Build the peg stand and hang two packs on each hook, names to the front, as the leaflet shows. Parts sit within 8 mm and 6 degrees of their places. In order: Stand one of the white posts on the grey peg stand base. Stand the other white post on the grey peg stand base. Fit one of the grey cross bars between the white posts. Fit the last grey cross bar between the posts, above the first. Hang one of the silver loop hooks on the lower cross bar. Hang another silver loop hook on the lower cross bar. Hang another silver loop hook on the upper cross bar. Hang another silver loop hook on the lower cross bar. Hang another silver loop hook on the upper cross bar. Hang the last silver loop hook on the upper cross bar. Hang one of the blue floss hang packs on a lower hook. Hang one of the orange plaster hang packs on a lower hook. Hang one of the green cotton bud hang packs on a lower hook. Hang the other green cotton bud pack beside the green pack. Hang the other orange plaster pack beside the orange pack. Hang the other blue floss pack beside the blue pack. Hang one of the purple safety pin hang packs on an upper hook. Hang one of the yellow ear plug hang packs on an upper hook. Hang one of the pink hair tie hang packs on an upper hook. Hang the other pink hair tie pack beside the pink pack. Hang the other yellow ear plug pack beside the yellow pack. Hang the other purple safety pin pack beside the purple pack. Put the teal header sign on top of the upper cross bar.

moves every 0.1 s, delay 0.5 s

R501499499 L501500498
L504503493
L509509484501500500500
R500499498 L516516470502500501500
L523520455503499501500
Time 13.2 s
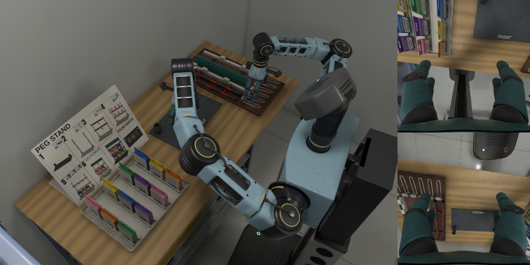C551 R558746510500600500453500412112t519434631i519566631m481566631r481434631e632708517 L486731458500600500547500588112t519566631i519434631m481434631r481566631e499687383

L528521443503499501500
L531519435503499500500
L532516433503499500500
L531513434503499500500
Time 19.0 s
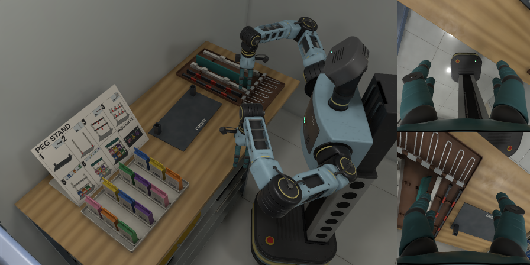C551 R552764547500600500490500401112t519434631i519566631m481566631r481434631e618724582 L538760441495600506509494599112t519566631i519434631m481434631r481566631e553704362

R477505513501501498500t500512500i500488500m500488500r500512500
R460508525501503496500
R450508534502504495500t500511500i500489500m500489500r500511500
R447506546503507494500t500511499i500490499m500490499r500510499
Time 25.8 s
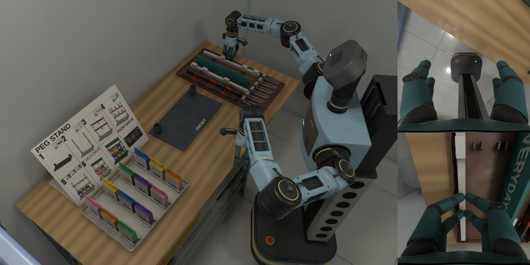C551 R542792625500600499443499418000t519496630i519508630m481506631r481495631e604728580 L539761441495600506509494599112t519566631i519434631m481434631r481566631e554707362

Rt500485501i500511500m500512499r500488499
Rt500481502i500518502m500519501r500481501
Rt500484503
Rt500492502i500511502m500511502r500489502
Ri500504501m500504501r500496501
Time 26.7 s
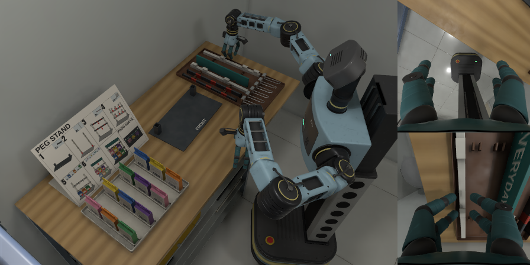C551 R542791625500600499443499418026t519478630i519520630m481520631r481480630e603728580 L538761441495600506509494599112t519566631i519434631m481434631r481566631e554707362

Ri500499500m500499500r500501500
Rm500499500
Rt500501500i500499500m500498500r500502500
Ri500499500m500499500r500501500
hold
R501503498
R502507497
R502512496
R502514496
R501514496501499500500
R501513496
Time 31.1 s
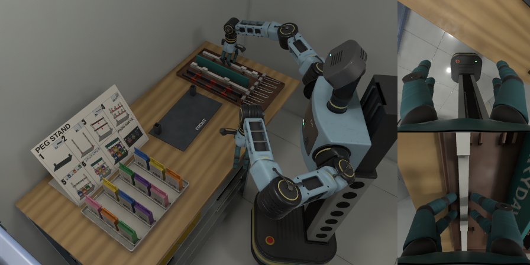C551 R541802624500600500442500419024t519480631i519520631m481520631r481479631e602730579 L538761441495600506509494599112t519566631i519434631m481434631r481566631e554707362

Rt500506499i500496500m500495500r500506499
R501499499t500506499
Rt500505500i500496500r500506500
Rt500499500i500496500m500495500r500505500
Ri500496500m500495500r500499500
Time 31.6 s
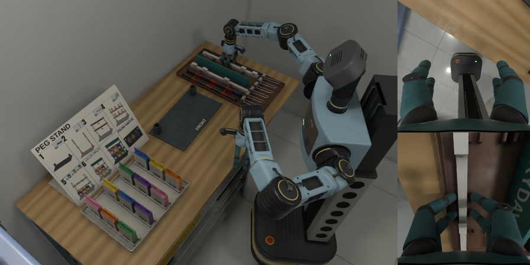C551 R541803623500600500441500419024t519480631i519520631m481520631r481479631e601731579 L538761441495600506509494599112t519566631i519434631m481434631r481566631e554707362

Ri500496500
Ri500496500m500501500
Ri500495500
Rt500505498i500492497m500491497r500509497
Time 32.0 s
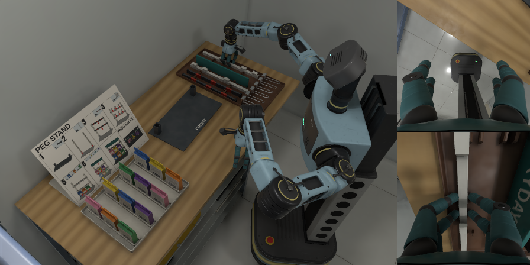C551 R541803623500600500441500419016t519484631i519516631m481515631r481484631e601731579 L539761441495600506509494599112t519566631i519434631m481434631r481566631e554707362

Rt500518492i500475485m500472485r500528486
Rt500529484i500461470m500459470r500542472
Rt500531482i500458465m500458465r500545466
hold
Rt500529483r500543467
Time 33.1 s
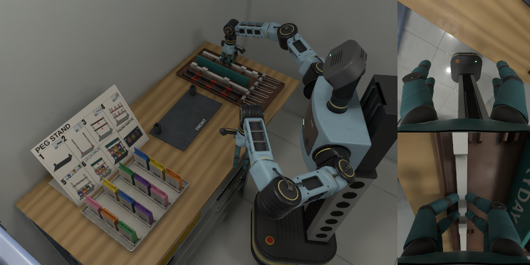C551 R541803623500600500441500419009t519485629i519510630m481510630r481485630e601731579 L538761441495600506509494599112t519566631i519434631m481434631r481566631e554707362

R501487498
R501479499
R501473499
R501470499
R501470498
R501479498500501500500
R501488499
R501495499
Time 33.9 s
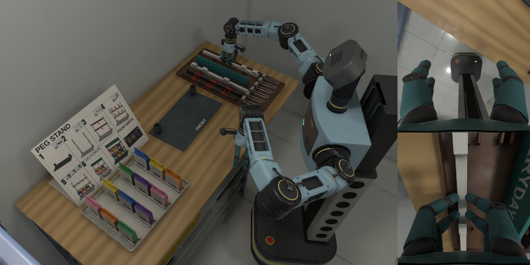C551 R541799623500600500442500419009t519485629i519510630m481510630r481485630e603730580 L538761441495600506509494599112t519566631i519434631m481434631r481566631e554707362

hold
hold
R495486494501492500500
R487473488502484499500
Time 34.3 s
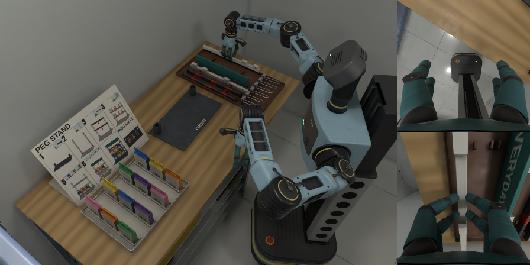C551 R541792623500600500441500419009t519485629i519510630m481510630r481485630e604728580 L538761441495600506509494599112t519566631i519434631m481434631r481566631e554707362

R476457478503471499500
R468448468505462498500
R462446458506455499500
R459449450508451499500
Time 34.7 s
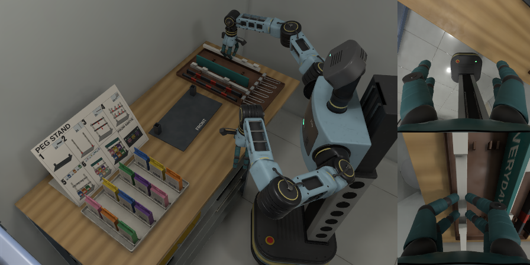C551 R540790623500600500442500418009t519485629i519510630m481510630r481485630e604728580 L538761441495600506509494599112t519566631i519434631m481434631r481566631e554707362

R458454444509449500500
R458459439511449501500e484480490
R459464436512449502500
R459468434514450503500
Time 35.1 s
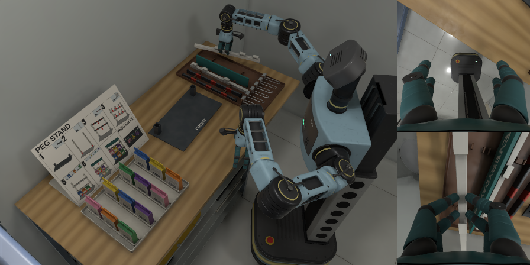C551 R531775614500600505477505403009t519485629i519510630m481510630r481485630e600723578 L538761441495600506509494599112t519566631i519434631m481434631r481566631e554707362

R459472432516451503500
R459476430519452504500
R460479429522453505500
R460481429525454505500e479483482
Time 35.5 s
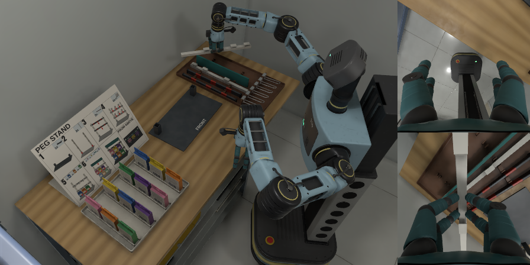C551 R518763598495599514528515405009t519485629i519510630m481510630r481485630e596719576 L538761441495600506509494599112t519566631i519434631m481434631r481566631e554707362

R460483428528456506500e476482478
R460486428531458506500t500528484i500459466m500458464r500543466e472482473
R460488427534460506500e470484469
R460490427537463507500e467485463
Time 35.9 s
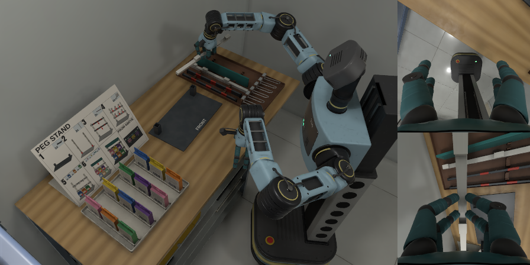C551 R504754577480594527572532439009t519485629i519510630m481510630r481485630e591713572 L538761441495600506509494599112t519566631i519434631m481434631r481566631e554707362

R459492427540466508500e464487456
R459495427542469508500e462490448
R458497428545472509500e460495439
R457499429547476510500
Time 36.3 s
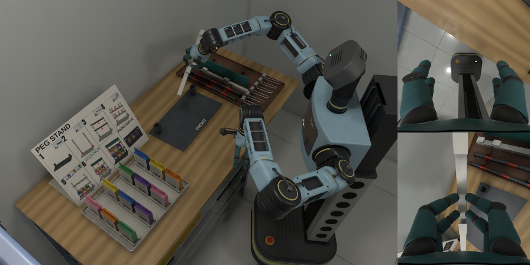C551 R489749554458581540588548494009t519485629i519510630m481510630r481485630e583707565 L538761441495600506509494599112t519566631i519434631m481434631r481566631e554707362

R457501431548480511500
R458503434547484511500
R464503444540489511500
R472503456531493509500
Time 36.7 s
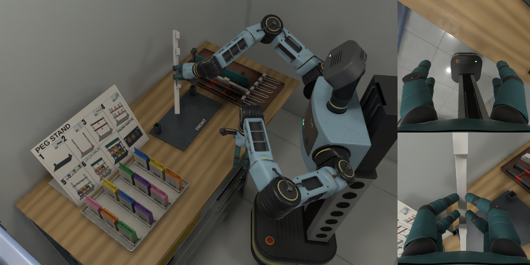C551 R475746530435556552576543549009t519485629i519510630m481510630r481485630e572703552 L538761441495600506509494599112t519566631i519434631m481434631r481566631e554707362

R484501474519496507500
R494500488
hold
hold
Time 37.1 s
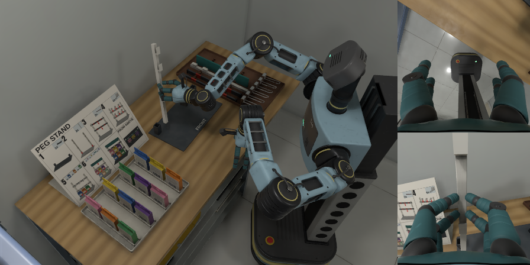C551 R458746506418514556557510581009t519485629i519510630m481510630r481485630e557708522 L538761440495600506509494599112t519566631i519434631m481434631r481566631e554707362

hold
hold
hold
hold
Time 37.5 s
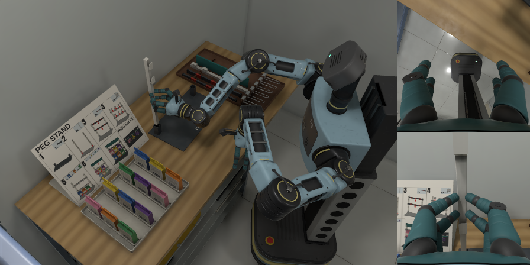C551 R454746499416500554554500584009t519485629i519510630m481510630r481485630e554713513 L538761440495600506509494599112t519566631i519434631m481434631r481566631e554707362

R502498503
hold
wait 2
R501499501
hold
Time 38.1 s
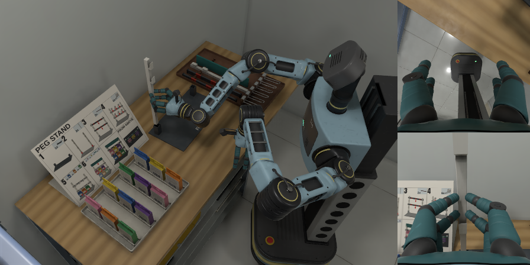C551 R454746499416500554554500584009t519485629i519510630m481510630r481485630e554713513 L538761440495600506509494599112t519566631i519434631m481434631r481566631e554707362

hold
R503506502
R503512504
R503516504
R502515503
R502516501
R502517501
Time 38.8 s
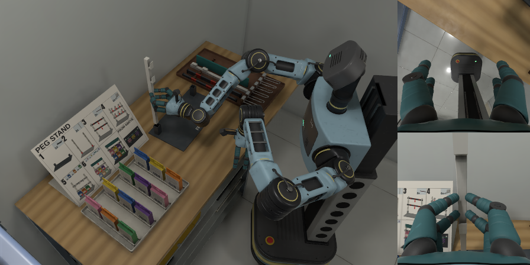C551 R454746499416500554554500584009t519485629i519510630m481510630r481485630e554713514 L538761441495600506509494599112t519566631i519434631m481434631r481566631e554707362

R502523501
R501527501
R501529501
R501526500
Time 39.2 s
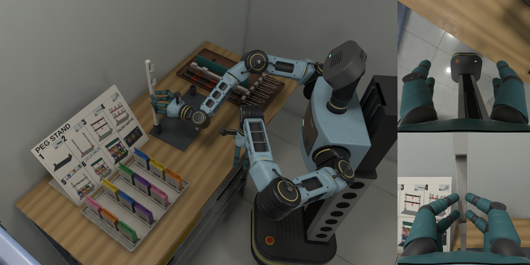C551 R454751500416500554554500584009t519485629i519510630m481510630r481485630e554715514 L538761441495600506509494599112t519566631i519434631m481434631r481566631e554707362

R502518501
R502509501t500528485m500458463
hold
hold
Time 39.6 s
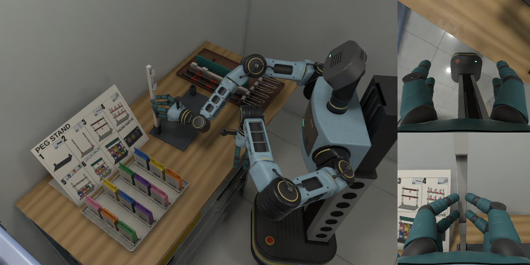C551 R454759500416500554554500584009t519485629i519510630m481510630r481485630e552721512 L538761440495600506509494599112t519566631i519434631m481434631r481566631e554707362

hold
Rt500522490i500467477m500465475r500536477
Rt500508497i500487494m500487493r500514494
Rt500499500i500501500m500501500r500499500
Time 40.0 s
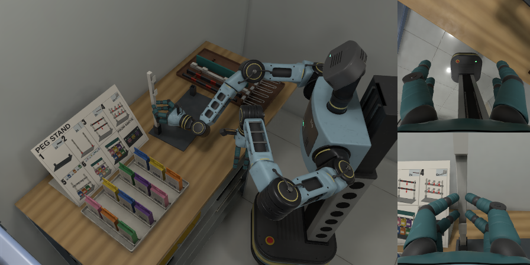C551 R455764500416500554554500584009t519485629i519510630m481510630r481485630e552724512 L539761440495600506509494599112t519566631i519434631m481434631r481566631e554707362

Rt500497500i500503500m500503500r500497500
Rt500495500i500505500m500505500r500495500
Rt500493500i500511500m500511500r500494500
Rt500493501
Rt500498501r500497500
Rr500499500
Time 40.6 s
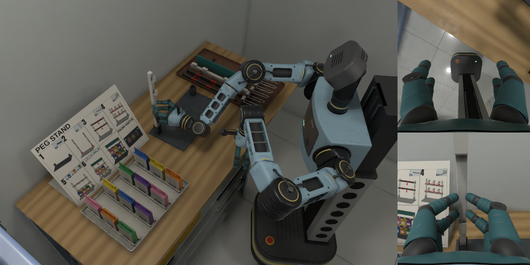C551 R455764500416500554554500584011t519484630i519511630m481511630r481484631e552724512 L539761440495600506509494599112t519566631i519434631m481434631r481566631e554707362

hold
R502500499
R511500494
R520499489
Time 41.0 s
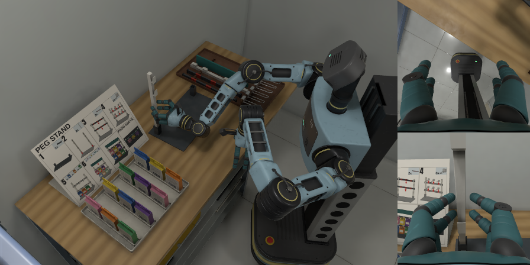C551 R455765501416500554554500584027t519477630i519520631m481520631r481478631e552724512 L538761441495600506509494599112t519566631i519434631m481434631r481566631e554707362

R530497486498500498500
R535494491496500495500e504476508
R537486514491500486500
R538478539485500477500
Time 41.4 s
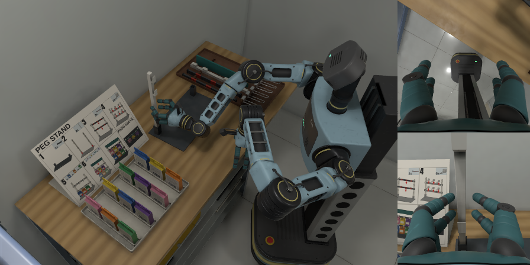C551 R455765500416500554554500584030t519477631i519523631m481523631r481477631e552724511 L538761441495600506509494599112t519566631i519434631m481434631r481566631e554707362

R540474559479500469500
R542477568475499464500e549466598
R543483571474499463500e555485595
R543489572474499464500
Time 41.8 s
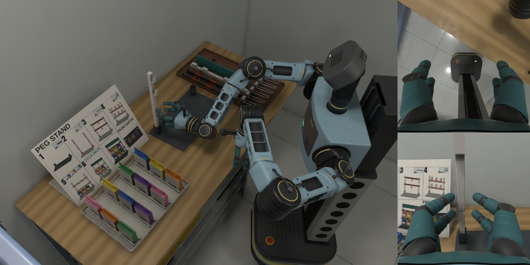C551 R464765496415504553553500585030t519477631i519523631m481523631r481477631e553716515 L538761440495600506509494599112t519566631i519434631m481434631r481566631e554707362

R542495572475499466500
R542501571477499467500
R542506571479500469500
R542510571481500471500
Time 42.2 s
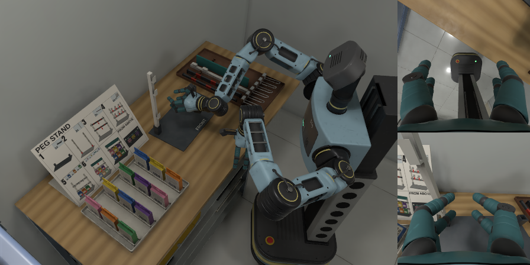C551 R475759512422538549553500585030t519477631i519523631m481523631r481477631e563703537 L538761441495600506509494599112t519566631i519434631m481434631r481566631e554707362

R542513571482501474500
R543516571484502476500e526518520
R543519570487502479500e522518516
R542522570489502481500e518520513
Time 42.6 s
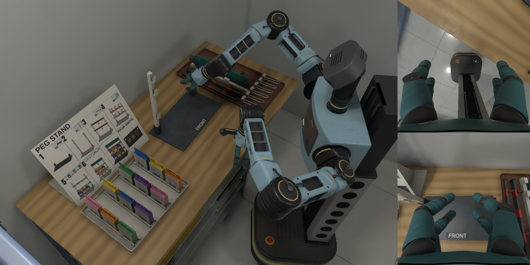C551 R489758536444576533553503585030t519477631i519523631m481523631r481477631e581705562 L538761441495600506509494599112t519566631i519434631m481434631r481566631e554707362

R542525569491502484500e516522512
R542527568493503486500
R542529567495503488500
R540529564497503490500
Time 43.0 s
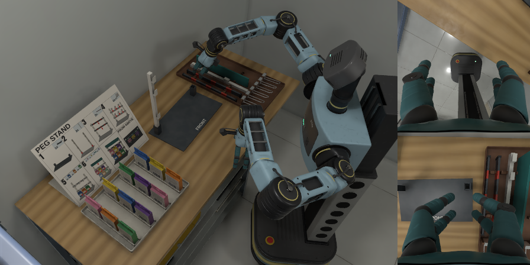C551 R503762559471594515554504584030t519477631i519523631m481523631r481477631e593712573 L538761441495600506509494599112t519566631i519434631m481434631r481566631e554707362

R534526553498502493500
R527520541499502495500
R517512525
hold
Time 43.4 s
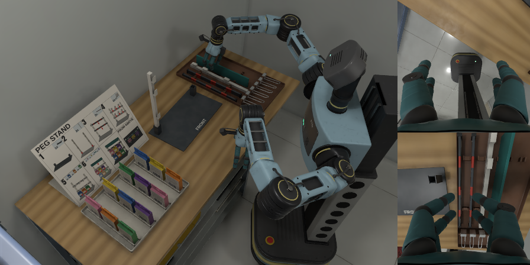C551 R517770581489599504556503583030t519477631i519523631m481523631r481477631e599719577 L538761441495600506509494599112t519566631i519434631m481434631r481566631e554707362

R504501503
hold
hold
hold
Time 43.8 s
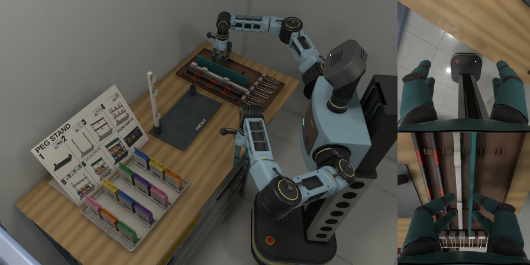C551 R529780601499600500559501581030t519477631i519523631m481523631r481477631e603724579 L539761441495600506509494599112t519566631i519434631m481434631r481566631e554707362

hold
hold
R500499497
hold
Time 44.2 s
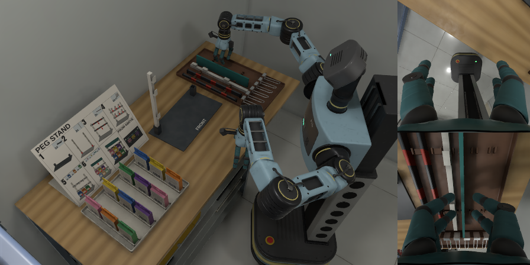C551 R530781603500600500559500581030t519477631i519523631m481523631r481477631e603724579 L538761441495600506509494599112t519566631i519434631m481434631r481566631e554707362

hold
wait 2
R501508499t500502500i500497500m500497500r500503500
R501518498500499500500t500511497i500484495m500484495r500516495
R500524498t500504499i500494499m500495499r500506499
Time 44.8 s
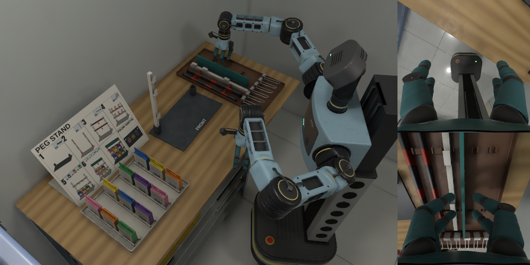C551 R530781603500600500559500581030t519477631i519523631m481523631r481477631e603724579 L538761441495600506509494599112t519566631i519434631m481434631r481566631e554707362

R500525498t500512496i500482494m500482494r500518494
R500522498t500496502i500506503m500506503r500494503
R501519499i500507503r500493503
R502517499
R501515499
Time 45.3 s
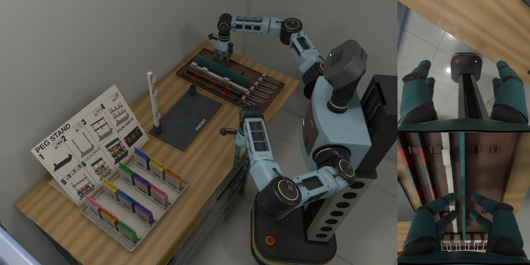C551 R530786603500600500559500581014t519484629i519514629m481514628r481486629e603725579 L538761441495600506509494599112t519566631i519434631m481434631r481566631e554707362

R502510499
R501505499r500499500
hold
hold
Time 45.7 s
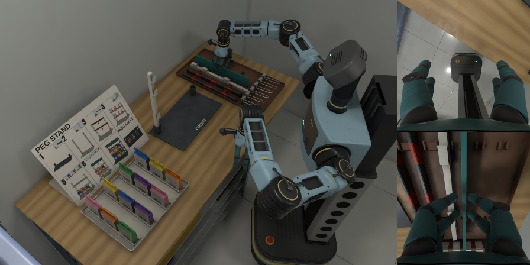C551 R530793603500600500559500581021t519481631i519518631m481518631r481482631e602726579 L538761441495600506509494599112t519566631i519434631m481434631r481566631e554707362

hold
Rt500505500i500495500m500495500r500505500
hold
Rt500505500i500494500m500494500r500505500
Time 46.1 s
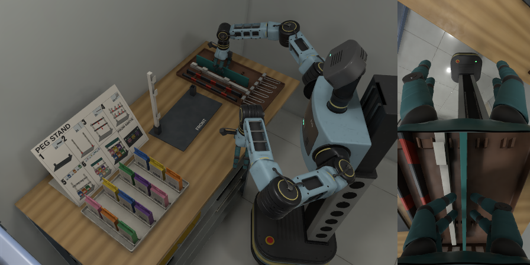C551 R530796603500600500559500581023t519480631i519520631m481520631r481480631e602727579 L538761441495600506509494599112t519566631i519434631m481434631r481566631e554707362

Rt500505500i500494500m500494500r500505500
Rt500505500i500494500m500494500r500505500
Rt500505500i500494500m500494500r500505500
Rt500505500i500494500m500494500r500505500
Rt500501500i500499500m500499500r500503500
Rt500505497i500492496m500492496r500508496
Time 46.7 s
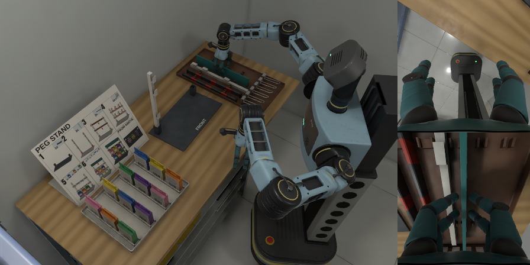C551 R530796603500600500559500581014t519485631i519515631m481516631r481484631e602727579 L538761441495600506509494599112t519566631i519434631m481434631r481566631e554707362

Rt500510495i500484492m500485492r500514493
Rt500513493i500479489m500479489r500519490
Rm500481490
Ri500481490
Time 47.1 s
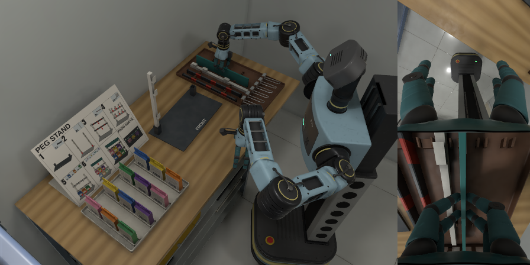C551 R530796603500600500559500581005t519489632i519510632m481510632r481489632e602727579 L538761441495600506509494599112t519566631i519434631m481434631r481566631e554707362

Rt500512495
hold
hold
hold
hold
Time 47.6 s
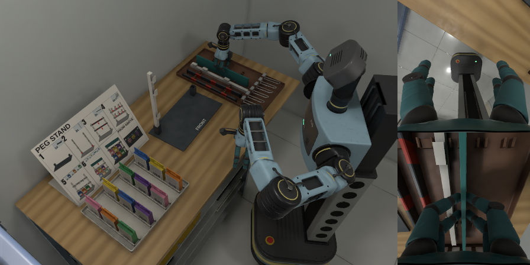C551 R530796603500600500559500581002t519491630i519509631m481509631r481490631e602727579 L538761441495600506509494599112t519566631i519434631m481434631r481566631e554707362

R501497499
R501490499
R501481499
R501471499
R501464501500500499500
R504461515504500494500
R509464532508501489500
R520484547507501492500
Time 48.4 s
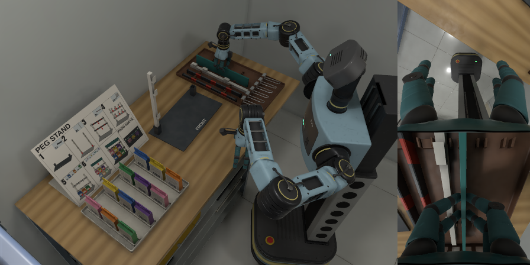C551 R530795603500600500559500581002t519490631i519509631m481509631r481490631e602727579 L538761441495600506509494599112t519566631i519434631m481434631r481566631e554707362

R530506552502500498500
R535522546497500505500
R533525535494500508500
R522517520496500507500
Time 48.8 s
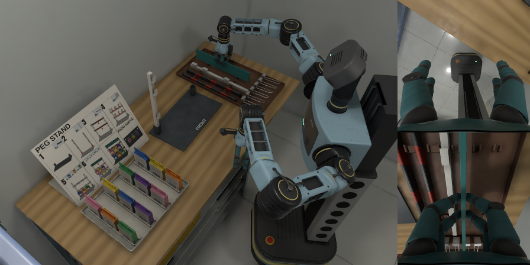C551 R530785604501600501558498581002t519491631i519509631m481509631r481490631e602725579 L539761441495600506509494599112t519566631i519434631m481434631r481566631e554707362

hold
R504501501500500502500
hold
hold
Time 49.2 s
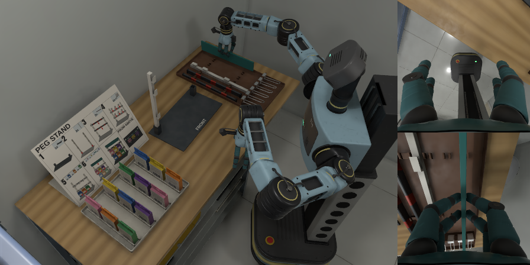C551 R539785621505600503559495581002t519491631i519509631m481509631r481490631e603727579 L538761441495600506509494599112t519566631i519434631m481434631r481566631e554707362

hold
R501506499
R501513499499500501500
R501517499
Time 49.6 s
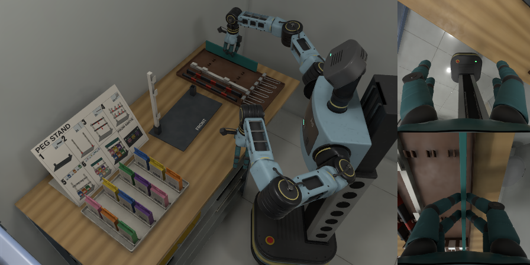C551 R543788625500600500559500581002t519491631i519509631m481509631r481490631e605728580 L538761441495600506509494599112t519566631i519434631m481434631r481566631e554707362

R502516499499500501500
R502513499
R502510499
hold
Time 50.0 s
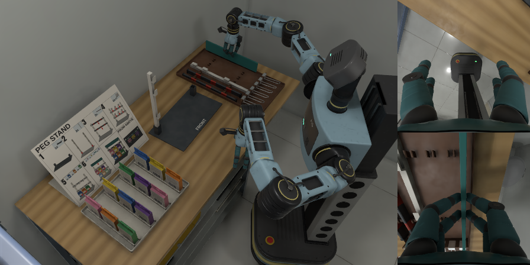C551 R543789625500600500559500581002t519491631i519509631m481509631r481490631e605728580 L539761441495600506509494599112t519566631i519434631m481434631r481566631e554707362

hold
hold
hold
Rt500506498i500490496m500490496r500509496
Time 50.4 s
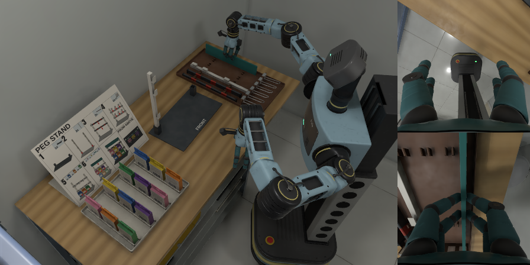C551 R543795625499600499559501581002t519491631i519509631m481509631r481490631e605730580 L538761441495600506509494599112t519566631i519434631m481434631r481566631e554707362

Rt501500500i500501500m500501500r500500501
Rt500498500i500502500m500502500r500498500
Rt500496500i500504500m500504500r500496500
Rt499492500i500509500m500509500r500492500
Rt499491500r500492500
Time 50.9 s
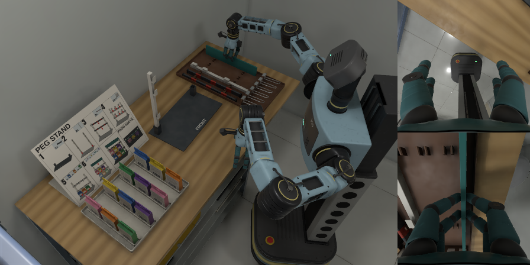C551 R543796625499600499559502581003t519490631i519509631m481509631r481490631e605730580 L539761441495600506509494599112t519566631i519434631m481434631r481566631e554707362

Rt500495500i500506500m500506500r500495500
hold
hold
hold
R500493499
